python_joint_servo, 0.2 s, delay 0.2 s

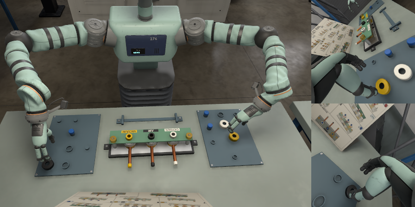R joints 89 84 -75 96 96 -67 59, 602 -351 108, -1 0 -100, 100 -4 -1, 53, tips 13 6 104, 20 72 106, 5 72 105. L joints 81 88 -71 89 149 -71 -35, 533 340 90, 0 -1 -100, -42 91 -1, 54, tips 13 -6 105, 20 -73 106, 6 -72 105. Torso joints 200. Base. Camera 988 -31 771, -65 7 -75, 7 100 2
right.servo_j([1.545, 1.460, -1.303, 1.667, 1.668, -1.166, 1.038])
right.gripper.move(0.053)
right.move_thumb(0.013, 0.006, 0.104)
right.move_index(0.020, 0.072, 0.106)
right.move_middle(0.005, 0.072, 0.105)
left.servo_j([1.406, 1.533, -1.243, 1.550, 2.606, -1.236, -0.617])
left.gripper.move(0.054)
left.move_thumb(0.013, -0.006, 0.105)
left.move_index(0.020, -0.073, 0.106)
left.move_middle(0.006, -0.072, 0.105)
torso.move(0.200)
base.move(0.000, 0.000, 0.000)

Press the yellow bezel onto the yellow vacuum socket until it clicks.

right.servo_j([1.412, 1.462, -1.267, 1.536, 1.753, -0.975, 0.622])
right.move_index(0.020, 0.073, 0.105)
left.servo_j([1.349, 1.534, -1.244, 1.557, 2.571, -1.167, -0.656])
base.move(0.000, 0.000, 0.001)
